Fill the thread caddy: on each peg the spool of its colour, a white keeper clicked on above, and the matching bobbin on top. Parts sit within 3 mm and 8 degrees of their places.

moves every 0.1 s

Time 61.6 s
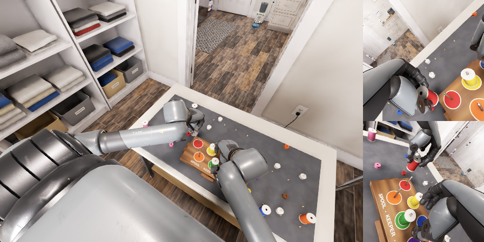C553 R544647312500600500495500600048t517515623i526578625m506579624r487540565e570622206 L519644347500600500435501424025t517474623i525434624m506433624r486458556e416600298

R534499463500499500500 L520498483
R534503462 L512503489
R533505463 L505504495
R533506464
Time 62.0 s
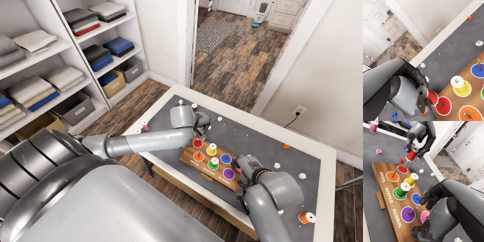C553 R558648296500600500494500600048t517514623i526579625m506579624r487540567e576619188 L523645344500600500435500424025t517474623i525434624m506433624r486458556e420603298

R533508463499499500500
R533509463
R534510463
R533511464
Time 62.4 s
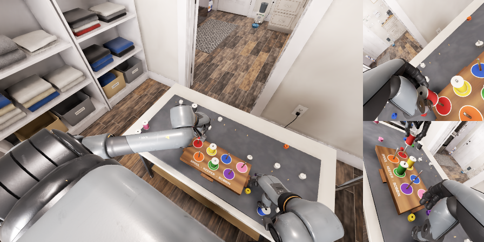C553 R573652280499600500493500600048t517514623i526579625m506579624r487540567e581609169 L523645344500600500435500424025t517474623i525434624m506433624r486458556e420603298

R529512469
R524513474
R516513483500499499500
R509512490
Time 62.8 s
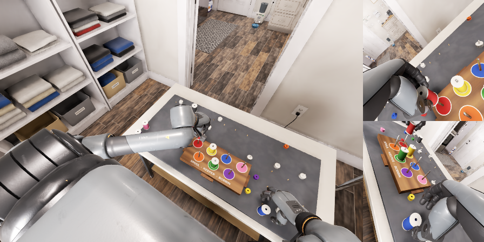C553 R582658271500600500492500600048t517514623i526579625m506579624r487540567e583600158 L523645344500600500435500424025t517474623i525434624m506433624r486458556e420603298

R504507496
R501503499 Lt502489498m500506498
hold
hold
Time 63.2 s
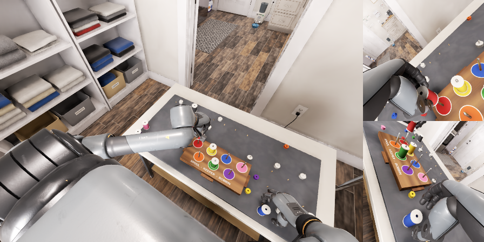C553 R583659270500600500492500600048t517514623i526579625m506579624r487540567e583599158 L523645344500600500435500424025t517474623i525434624m506433624r486458556e421603298

R498504502t500503500i500497500m500498500 L500502500
R497508503t500502500i500499500m500499500 L500505501
R498513502t500506500i500497500m500498500r500500499 L500506501
R499517501t500504500i500497500m500497500r500501500 L500505500
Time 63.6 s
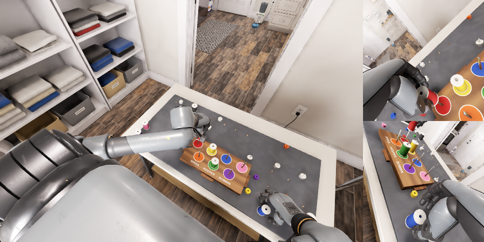C553 R582663271500600500492500600043t517518623i526577625m506577624r487540566e582601159 L523647344500600500435500424025t517474624i525434624m506433624r486458556e421604298

R499515500i500498500m500498500 L500506500
R500509500i500498500r500500501 L500506500
R500504500t500502500m500499500
Rt500506500i500497500m500497500r500500498 L500501500
